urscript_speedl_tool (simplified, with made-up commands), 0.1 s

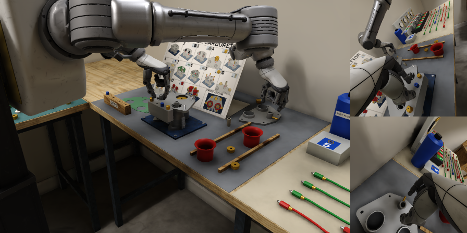R 360 468 1034, -9 98 18, 65 19 -74, 35, tips 13 16 134, 16 86 136, 6 47 80, -11 43 71. L -64 400 979, 6 100 0, -99 6 11, 10, tips 15 -32 134, 16 -70 136, 7 -47 75, -11 -44 68. Base. Camera 537, -1 45 89, 100 2 0

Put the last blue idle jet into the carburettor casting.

right: speedl(in_tool([0.000, 0.000, 0.000, 0.00, 0.00, 0.00]), a=5)
right: rq_move(169)
right: set_thumb([0.000, 0.000, 0.000])
right: set_index([0.000, 0.000, 0.000])
right: set_middle([0.000, 0.000, 0.000])
right: set_ring([0.000, 0.000, 0.000])
left: speedl(in_tool([-0.129, 0.180, -0.028, 0.01, 0.01, 0.33]), a=5)
left: rq_move(229)
left: set_thumb([0.000, 0.000, 0.000])
left: set_index([0.000, 0.000, 0.000])
left: set_middle([0.000, 0.000, 0.000])
left: set_ring([0.000, 0.000, 0.000])
set_base([0.000, 0.000, 0.00])
